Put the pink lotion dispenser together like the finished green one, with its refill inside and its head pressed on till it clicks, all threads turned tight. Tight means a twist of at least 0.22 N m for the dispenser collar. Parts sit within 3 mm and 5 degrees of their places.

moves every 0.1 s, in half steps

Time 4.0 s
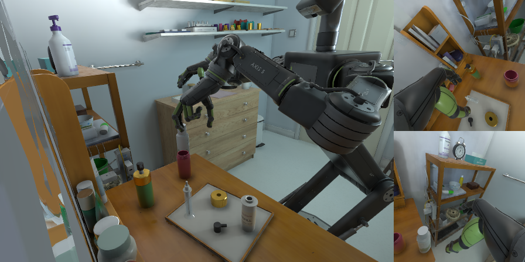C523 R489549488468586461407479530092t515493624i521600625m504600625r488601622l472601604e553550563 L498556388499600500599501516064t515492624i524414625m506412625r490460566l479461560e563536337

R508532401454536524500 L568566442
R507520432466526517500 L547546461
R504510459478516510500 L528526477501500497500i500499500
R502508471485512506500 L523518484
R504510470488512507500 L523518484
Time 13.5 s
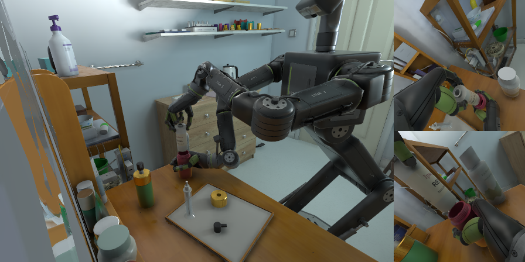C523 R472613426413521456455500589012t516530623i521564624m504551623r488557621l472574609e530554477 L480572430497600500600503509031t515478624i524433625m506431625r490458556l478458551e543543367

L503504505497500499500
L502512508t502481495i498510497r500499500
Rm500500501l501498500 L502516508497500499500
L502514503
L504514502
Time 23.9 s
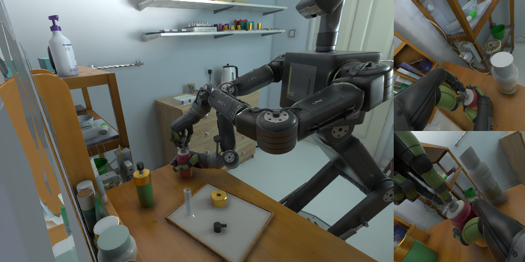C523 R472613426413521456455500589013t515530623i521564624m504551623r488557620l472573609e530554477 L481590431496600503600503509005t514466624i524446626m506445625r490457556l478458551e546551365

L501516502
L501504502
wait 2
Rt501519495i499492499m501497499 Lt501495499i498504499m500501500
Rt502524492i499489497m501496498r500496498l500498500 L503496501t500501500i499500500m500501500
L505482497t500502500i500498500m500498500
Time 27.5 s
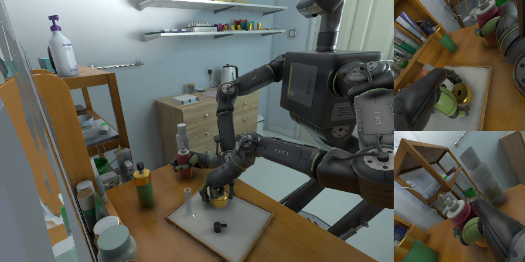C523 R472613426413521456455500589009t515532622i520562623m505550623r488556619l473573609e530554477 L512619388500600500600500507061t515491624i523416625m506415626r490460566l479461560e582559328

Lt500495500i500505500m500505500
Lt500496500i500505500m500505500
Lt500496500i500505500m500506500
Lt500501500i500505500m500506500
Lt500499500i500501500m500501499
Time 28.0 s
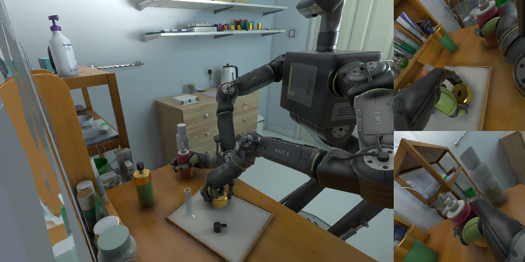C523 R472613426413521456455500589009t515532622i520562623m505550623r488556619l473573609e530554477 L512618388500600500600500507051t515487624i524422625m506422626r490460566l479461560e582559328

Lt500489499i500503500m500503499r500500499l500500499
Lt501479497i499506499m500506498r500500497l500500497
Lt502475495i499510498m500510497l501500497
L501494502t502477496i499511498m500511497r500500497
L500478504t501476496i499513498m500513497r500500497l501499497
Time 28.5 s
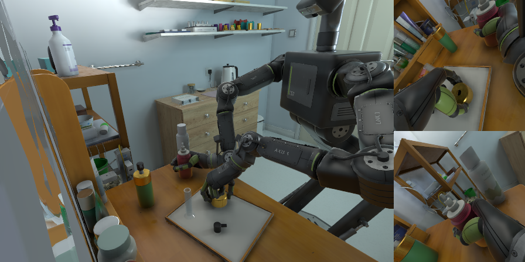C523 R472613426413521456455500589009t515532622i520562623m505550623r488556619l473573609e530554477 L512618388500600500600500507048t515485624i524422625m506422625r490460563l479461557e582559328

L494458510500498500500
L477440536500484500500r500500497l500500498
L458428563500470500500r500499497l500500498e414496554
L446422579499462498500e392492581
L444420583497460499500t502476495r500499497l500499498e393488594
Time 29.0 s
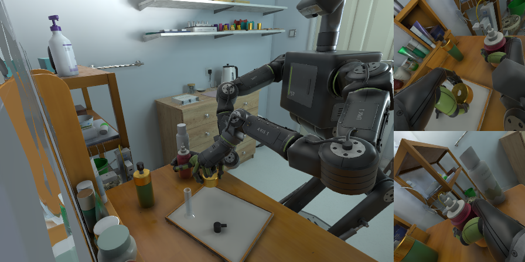C523 R472613426413521456455500589009t515532622i521562623m505550623r488556619l473573609e530554477 L503603399500600501597500525047t515485624i524423625m506423625r490459559l479460553e567557338

L444420583498460501500e401482605
L446422582498460501500e411472611
L445420580498460501500r500499499l500499499
L446422582500460500500e433446619
L447424581500462500500e444412615
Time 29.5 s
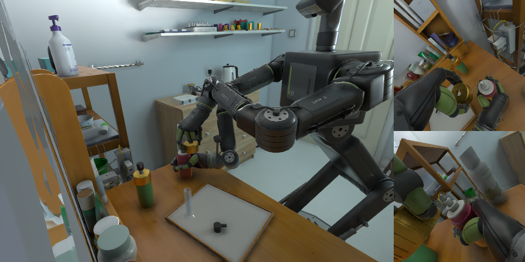C523 R472613426413521456455500589009t515532622i521562623m505550623r488556619l473573609e530554477 L488582420500600500581499559047t515485624i524423625m506423625r490458557l478459551e544548369

L452434574498464501500r499499499e461398608
L469484546499474503500e481434571
L488536516501484502500e495484528
L499556498
L502546496
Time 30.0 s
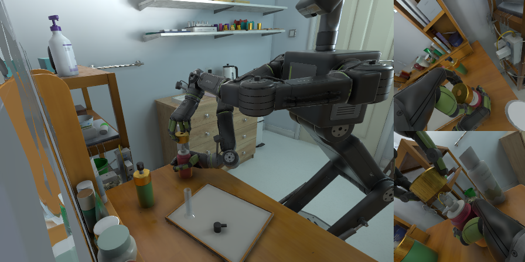C523 R472613426413521456455500589009t515532622i521562623m505550623r488556619l473573609e530554477 L481582431500600500566499575047t515485624i524423625m506423625r489457556l478458551e538535385

L503526498
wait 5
L502498499
hold
hold
hold
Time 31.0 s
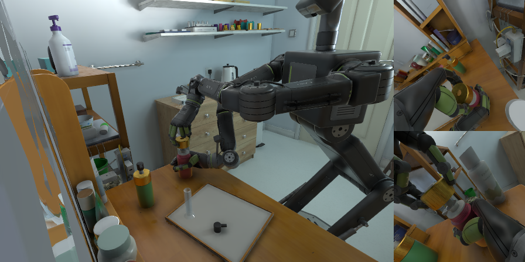C523 R472613426413521456455500589009t515532622i521562623m505550623r488556619l473573609e530554477 L481585431500600500567500574047t515485624i524423625m506423625r489457556l478458551e538538384

L503512501
L503526501
Ri500494499m500498499r500498500l500498500 L503530501499500498500
L503526501
L503516501
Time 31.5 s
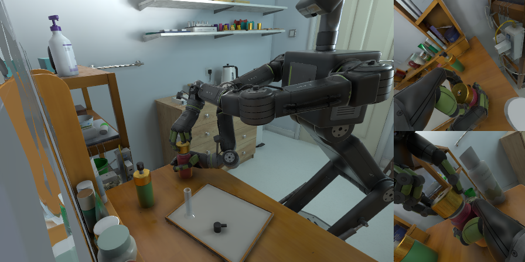C523 R472613426413521456455500589009t515532622i521562624m505549623r487557620l472573609e530554477 L481591431501600500567499574047t515485624i524423625m506423625r489457556l478458551e539541385

Rr501496499 L503504501
hold
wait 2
L503500501501500502500
L501502502
L502504499501496502500
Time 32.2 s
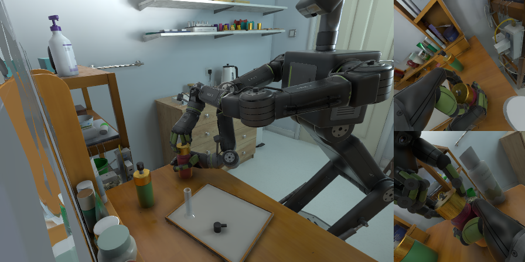C523 R472613426413521456455500589009t515532622i521563624m505549623r488557620l473573609e530554477 L481593431500600501567499574047t515485624i524423625m506423625r489457556l478458551e539542385

L502504499501492502500
L503504501500482500500
L501502502500470500500
L501504502500460500500e495496544
L502504499500456500500e495488547
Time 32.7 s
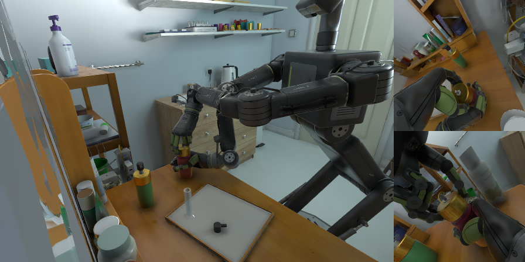C523 R472613426413521456455500589009t515532622i521563624m505549623r488557620l473573609e530554477 L481595431500600501549499587047t515485624i524423625m506423625r489457556l478458551e538543390

L502500499498470501500
hold
hold
L502500499501508502500
L503502501501520502500
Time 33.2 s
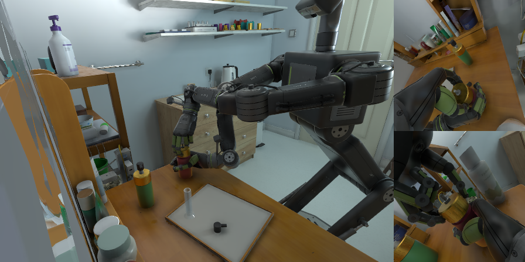C523 R472613426413521456455500589009t515532622i521563624m505549623r488556620l473573609e530554477 L481595431499600501539499592047t515485624i524423625m506423625r489457556l478458551e538542394

Rt501521494m500499500r500496498 L503502501500542500500e500490461
L501502502499564498500
L503502501499584498500
L503502501502598499500
L503502501502602499500e522490406
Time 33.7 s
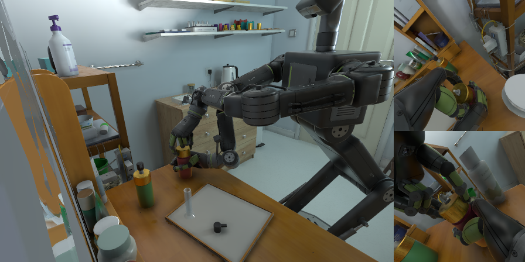C523 R472613426413521456455500589010t515531622i521563624m505550623r488556619l472573609e530554477 L481595431500600501586499552047t515485624i524423625m506423625r489457556l478458551e540540377

L504502502502604499500
L505502501500604500500
L505502501500602500500e525500439
L505502501502592499500e519488457
L504502502502582499500
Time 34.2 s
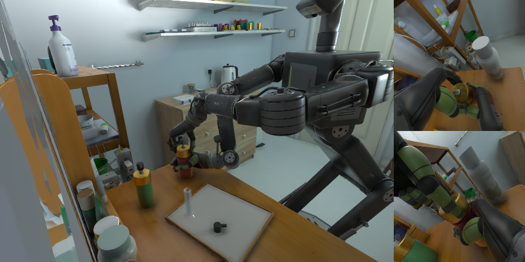C523 R472613426413521456455499589010t515531622i521563624m505550623r488556619l472573609e530554477 L481595431501600500593499463047t516485624i524423625m506423625r489457556l478458551e546537359

L504502502502576499500
L503502501502576499500
L504502500502574499500
L504502500500576500500
L504502502500580500500
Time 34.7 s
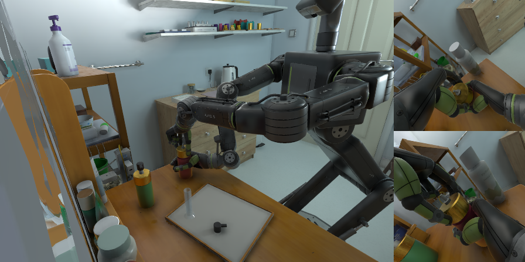C523 R472613426413521456455499589010t515531622i521563624m505550623r488556619l472573609e530554477 L481595431501600500554499416047t516485624i524423625m506423625r489457556l478458551e547542359

L505502501499582498500e480542562
Rt502522493r500497499 L504502500501584497500
L504502500501584497500
L504500500500564500500
L505500501498530501500
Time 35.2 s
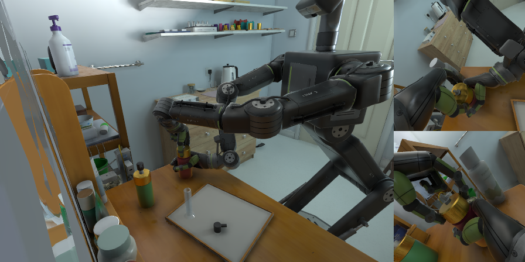C523 R472613426412520456455499589010t515532622i521563624m505550623r487556619l472573609e530554476 L481595431501600500483500402047t516485624i524423625m506423625r489457556l478458551e540546378

L504500500
hold
L504500500499500498500t501477496i498512498m500511498
L502500499t501489499i499506499m500505499
L500498500501498502500t501500500i501500500m501500500
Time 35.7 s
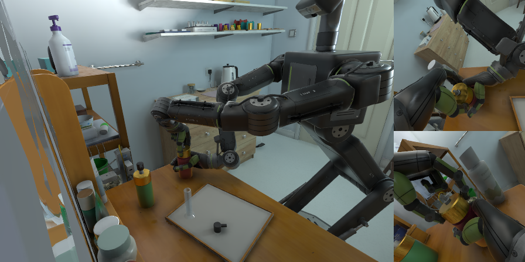C523 R472613426412520456455499589010t515532622i521563624m505550623r487556619l472573609e530554477 L481595431501600499476500403048t516485624i524423625m506422626r489457556l478458551e540545380

L500496500501492502500t500502500i500498500m500498500
L502498499500484500500t500504500i500496500m500496500
L502498499500460500500t500507500i499493500m500493500r500501502l500501502
L503498501501430502500t500506500i500493500m500493500r500501504l501502503e524506417
L503498501501412502500t500503500i500496500m500496500r501503505l501502505
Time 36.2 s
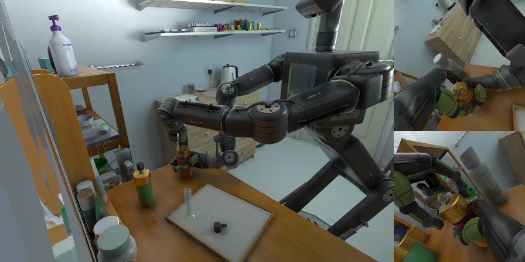C523 R472613426413521456455500589010t516532622i521563624m505550623r487556619l472573609e530554477 L481596430500600500506500400062t516492624i524415625m506415626r490458558l478460553e543547369

L504496502501414502500i500499500r500501506l501501503
L502494503501418502500t500499500i500501500m500501500
L502496503502422499500r500499503l500500502
L502498503502422499500r500500502e507490484
L502498503500422500500r500500502
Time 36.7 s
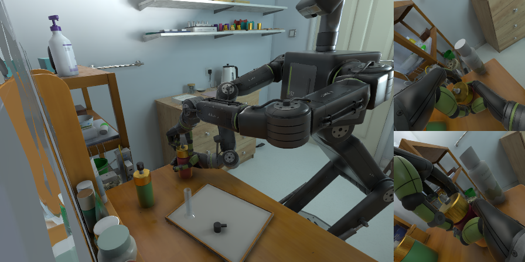C523 R472613426413521456455500589010t515532622i521563624m505550623r487556619l472573609e530554477 L481595430500600500573500432063t516492624i524414625m506414626r490459564l478461557e548543357

L502498503500418500500l500500502
L502496503500412500500r500500501
L502496503498406501500
L501498502498398501500l501500501e472502564
L499498503498394501500
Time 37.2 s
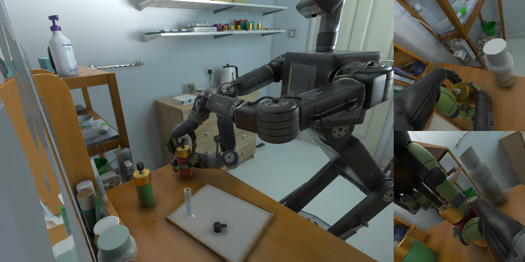C523 R472613426413521456455500589010t515532622i521563624m505550623r487556619l472573609e530554477 L481595430500600501600500508062t516492624i524415625m506414626r490460566l478461559e544543365

L499496503498392501500
L504498502499392498500e475506605
L504498502499392498500
L504496502497416499500e489498589
L505498501497458499500
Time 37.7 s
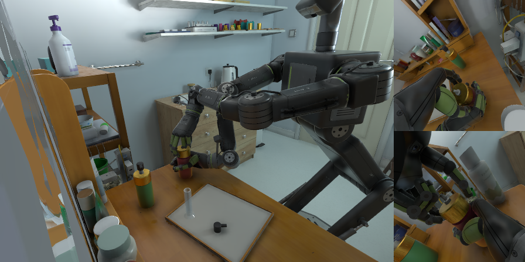C523 R472613426413521456455500589010t516532622i521563624m505550623r487556619l472573609e530554477 L481595431500600501553500585062t516492624i524415625m506414626r490460566l479461560e539545389

hold
hold
hold
L504502502t499495500i500505500m500505500
Le499490498
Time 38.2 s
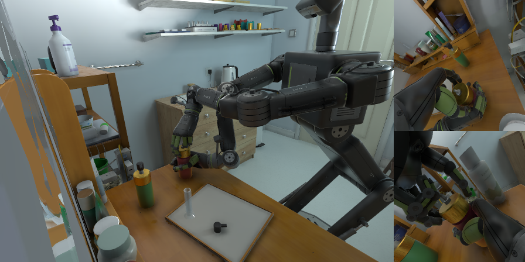C523 R472613426413521456455500589010t516532622i521563624m505550623r487556619l472573609e530554477 L481595431500600500548500587061t515491624i524416625m506415626r490460566l479461560e539544391

L504500500500502500500t500495500i500505500m500505500e498484497
L503498498500506500500t500496500i500505500m500506500e497482495
L502498499500514500500t500496500i500505500m500506500e498490489
L503498501502528499500t500501500i499500500m500506500
L503500501502560499500t501488498i499506499m500505498r500500499l500500499
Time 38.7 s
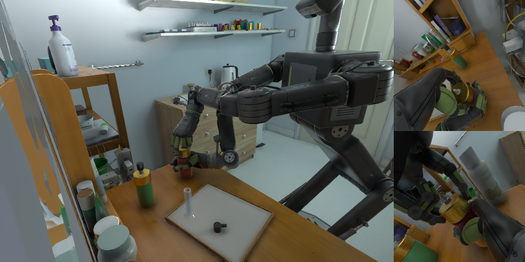C523 R472613426413521456455500589010t516532622i521563624m505550623r487556619l472573609e530554477 L481596431500600500558500581050t515487625i524421625m506423626r490460566l479461560e538541387

L501500502500592500500t501474495i499512498m500511496r500500497l500500497
L503500501500606500500t502463490i499518496m500516494
L503498501502608499500t502465491i499518497r500500497l501500497
L503498501502608499500t503464490i498520496m500518494r500500497l501499498
L503498501502606499500m500518495l501499498e529498430
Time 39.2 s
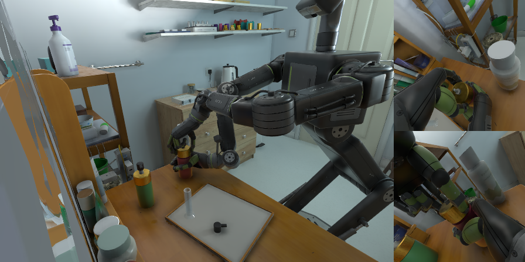C523 R472613426413521456455500589010t516532622i521563624m505550623r487556619l472573609e530554477 L481596431500600500600500501046t514484624i524422625m506423625r490460562l479460556e544541364

L503498501502596499500r500500497l500500498
L503500501503586501500l500500498
L504500502503580501500r500499497l500500498
Rt500521493r501498500l501498500 L504498502500578500500
L501498502500576500500t504465490r500499498l500499498
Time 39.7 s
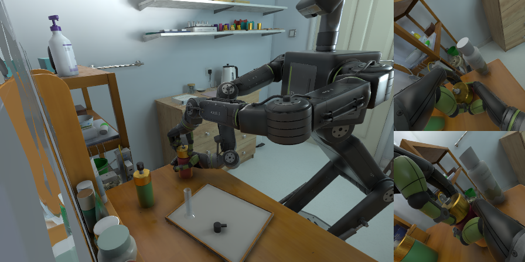C523 R473613426413520456455499589010t516532622i521563624m505550623r487556619l472573609e530554477 L481596430500600500575500434046t514484624i523422625m506423625r490459559l479460553e548541357

L501498502502576499500
L504498502500580500500r500499498
L504498502500584500500e477532564
L504498502500582500500
L504498502500580500500
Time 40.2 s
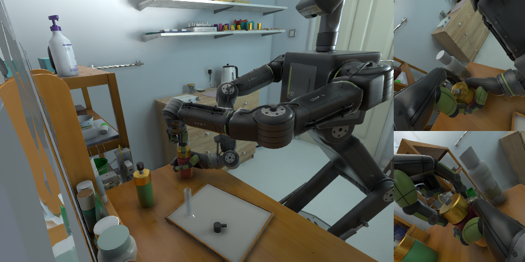C523 R473613425413521456455499589009t515532622i521563624m505550623r488557620l473573609e530554477 L481596430500600501504501400046t514484624i523422625m506423625r490458556l478459551e543548369

L503498501498574501500
Rt501521493r500496499 L504498502498546501500
hold
hold
hold
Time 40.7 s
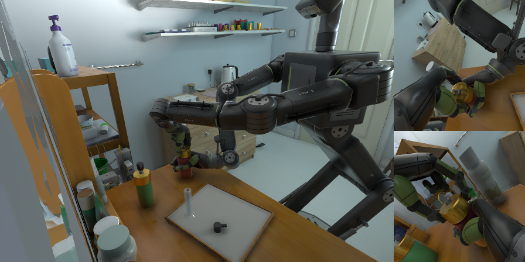C523 R473613426412521456455500589009t515532622i521563624m505550623r488557620l473573609e530554477 L481596431500600501469500405046t514484624i523422625m506423625r490458556l478459551e540546383

L504496500t502481497i499510499m500509498
L504496500500496500500t501500500i500501500m500501500
L504496500500490500500t500502500i500498500m500498500
L504498500498478501500t500503500i500496500m500496500
L502498499498450501500t501508500i500490500m500491500r500501502l500501502
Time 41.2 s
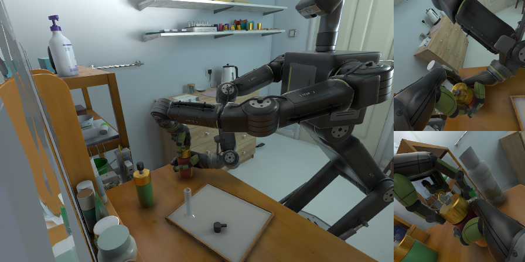C523 R473613426413521456455500589009t515532622i521563624m505550623r488557620l473573609e530554477 L481596431500600500477500403052t514488624i523420625m506421626r490458556l478459551e540547379

L502498499500422500500i500493500m500492500r500503503l501502503
L502498499500412500500t501504500i500498500m500496500r500501506l500501505
L503498501501416502500t501499500i500501500l500501503e526494432
L502498503501418502500r500501503l500500502
Rt502521494r500495498 L502496503501420502500t500498500r500500502l500500502
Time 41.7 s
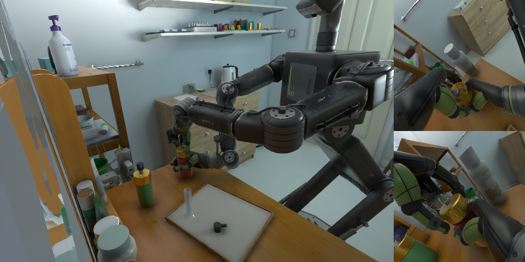C523 R472613426413521456455500589009t515532622i521563624m505550623r488557620l473573609e530554477 L481596430500600499549499413063t515493624i523414625m506414626r490460562l478461556e547547359

L504498502501422502500r500500502e508494482
L503498501500420500500r500500502
L501498502502418499500r500500502l501500502
L499496503500414500500
L502498503500406500500r500499501
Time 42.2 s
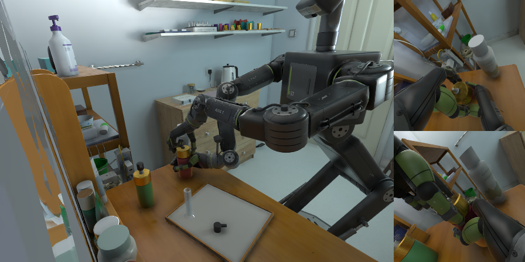C523 R472613426413521456455500589010t515532622i521563624m505550623r487556620l473573609e530554477 L481596430500600500595500470062t515492624i523414625m506414626r490460565l479461559e547546359

L502498503498398501500e472504564
L501496502498392501500
L499496503498390501500
L501498502497390499500e476508606
L504498502499390498500e480500610
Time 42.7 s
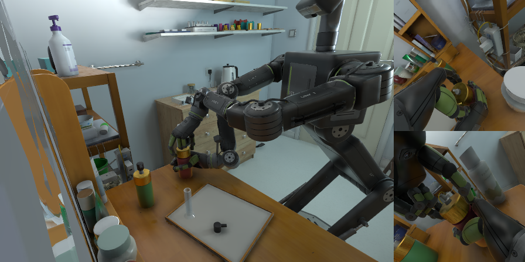C523 R472613426413521456455500589010t516532622i521563624m505550623r487556620l473573609e530554477 L481596431499600501584500554062t515492624i524414625m506414626r491460566l479461559e541548380

L505498501499418498500
L505498501497460499500e495492544
hold
hold
hold
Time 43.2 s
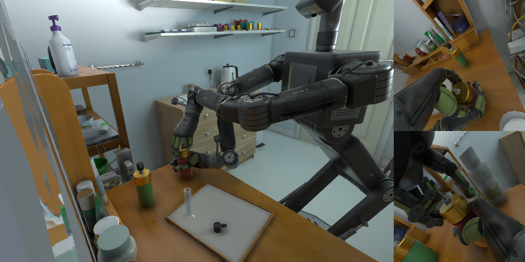C523 R472613426413521456455500589010t516532622i521563624m505550623r487556620l473573609e530554477 L481596431500600500550500587062t515492624i524414625m506414626r491460566l479461559e539547391

hold
hold
L502498503
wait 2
L502498499t500499500i500501500m500501500
L501498497t500495500i500505500m500505500
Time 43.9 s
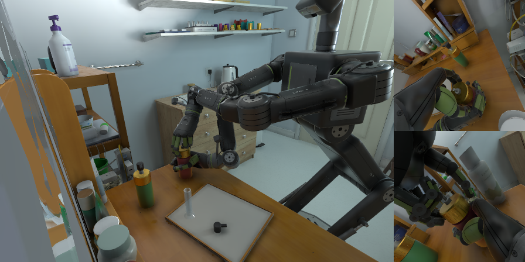C523 R472613426413521456455500589010t516532622i521563624m505550623r487556620l473573609e530554477 L481596431500600500550500587061t515491624i523415625m506415626r491460566l479461559e539547391

L501496497500502500500
Rt500522493m499499500r501496499 Lt500496500i500505500m500505500
L502496499500504500500t500496500i500505500m500505500
L502498499500514500500t500496500i500505500m500506500
L501498502500528500500t500501500i500501500m500506500
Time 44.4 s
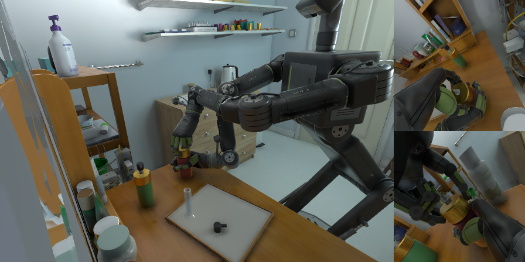C523 R472613426413521456455500589010t515532622i521563624m504550624r488556620l473573609e530554477 L481596431500600500557500582050t515487625i524422625m506422626r491460566l479461559e539547389

L503498501500560500500t500493500i500503500m500503499
L503500501502592499500t501478497i499509499m500509497r499500498l500500498
L502500499502604499500t502465492i499516497m500515495r500500497e519490404
L502500499502608499500t502464490i499517497m500517495l501500497
L503500501502608499500t502463489i498520496m500519494r500500497
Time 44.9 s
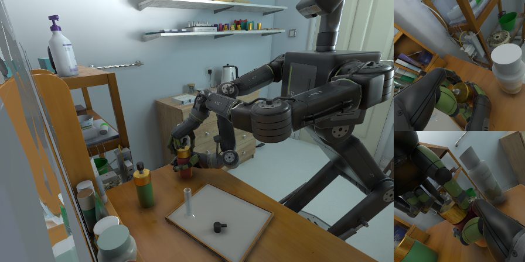C523 R472613426413521456455500589010t515532622i521563624m504550624r488556620l473573609e530554477 L481596431501600500599499510047t516484625i524422625m506422625r490460563l479461557e543545368

L503500501500606500500r500500497l501499498e527492431
L503498501501596502500l500500498e521482449
L503498501503586501500r500500497l500500498
L503498501502580499500
L501498502502576499500r500499497l500499498
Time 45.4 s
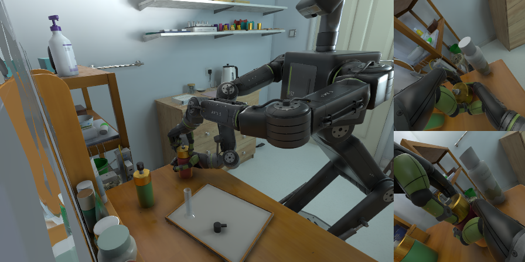C523 R472613426413521456455499589010t515532622i521563624m504550624r488556620l473573609e530554477 L481596431500600499574500433047t516484625i524422625m506422625r491460559l479460554e548543357

L501498502502576499500
L503498501502580499500
L503498501500584500500r499499498l500499498
L501498502500586500500
L501498502500582500500
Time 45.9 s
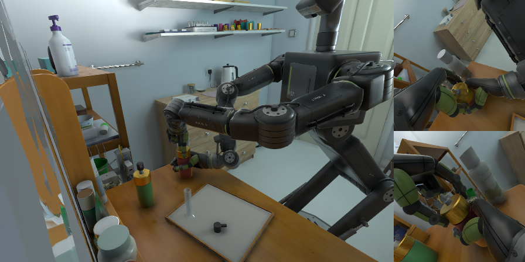C523 R472613425412521456455499589010t515532622i521563624m504550624r488556620l473573609e530554477 L481596430500600500508500400047t516484625i524422625m506422625r490458556l478459551e545548366

L503498501498578501500r500498499
L504498502498568501500
L504498502500540500500
hold
L503496498498502501500
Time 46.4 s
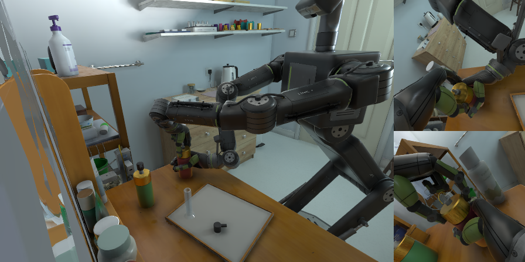C523 R472613426413521456455500589010t515532622i521563624m504550624r488556620l473573609e530554477 L481596431500600501469501405047t515485624i524423625m506423625r490457555l478458551e540546383

hold
Rl499498500 Lt501476495i499513498m500513497
L503496501t500494500i500503500m500503500
L501496502500496500500t500502500i500498500m500499500
L501496502500488500500t500503500i500496500m500497500
L502498499498474501500t500507500i500494500m500494500r500501501l500500501e508502461
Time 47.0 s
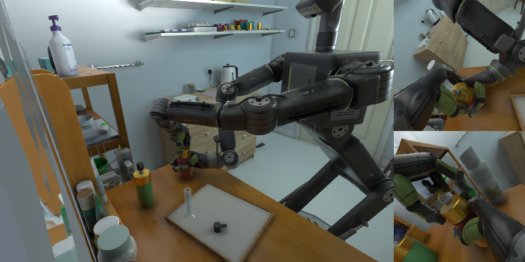C523 R472613426413521456455500589010t515532622i521563624m504550624r488556620l472572609e530554477 L481596431500600500475500403053t515488625i524420626m506420626r490457555l478458551e540546382

L502498499498446501500t500508499i500492499m500491499r500502504l500501504
L503498501501424502500t500505500i500496500m500495500l501503504
Rm501498499l500497500 L504498500503418501500t500501500m500499500r500502506l501502505
L504498502503418501500t500498500r500500504l500500503e526488432
L504498502500420500500r500500503l500500503
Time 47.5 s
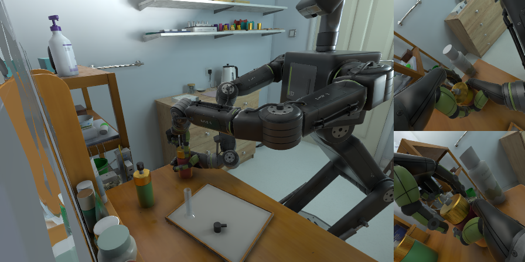C523 R472613426413521456455499589010t515532622i521563624m505550623r488556620l472572609e530554477 L481596430500600500543500410063t515493624i524414626m506414626r490459562l478461557e546546361

L504496502500422500500r500500502l500500503
L502498503501424502500r500500502l500500502e508486482
L502498503501424502500r500500502
L501498502500420500500r500500502l501500501
L501496502500418500500
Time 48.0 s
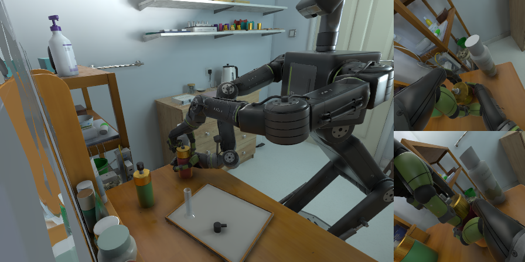C523 R472613426413521456455500589010t515532622i521563624m505550623r488556620l472572609e530554477 L481596430500600500592500460062t515492624i524414626m506415626r490459565l479461559e548541357

L502498503500412500500
L502498503500400500500
L499498503500394500500e470506577
L499496503498392501500
L501496502497390499500
